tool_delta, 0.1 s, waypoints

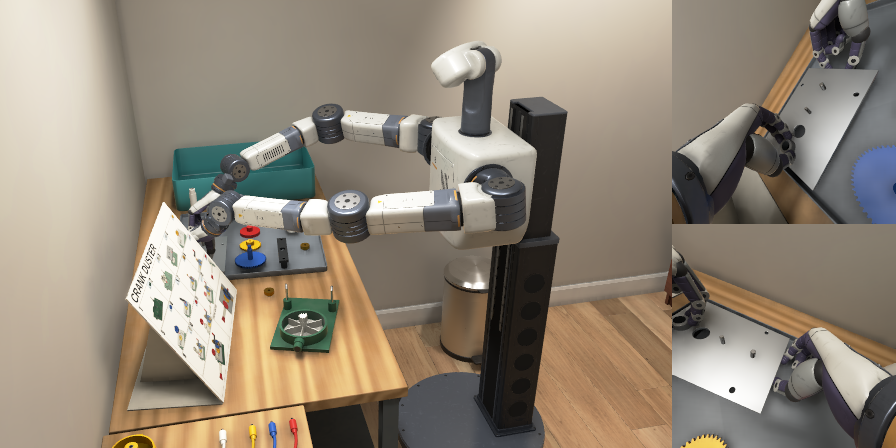R -405 902 1702, 4 94 -33, -99 0 -13, 13, tips 15 27 124, 15 66 124, 6 44 75, -10 40 66, -21 39 60. L -383 886 1526, -5 100 2, 91 5 -41, 17, tips 16 -31 123, 24 -62 124, 6 -64 124, -11 -42 56, -22 -42 51. Base. Camera 926, -1 45 89, 100 2 0

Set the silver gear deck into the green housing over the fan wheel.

R506500489500526500487t502517495i503485496m500500498r500500497l501500497 L504498486501500500485t502479493i498508497m500511495r501500500l501501501 B500500500
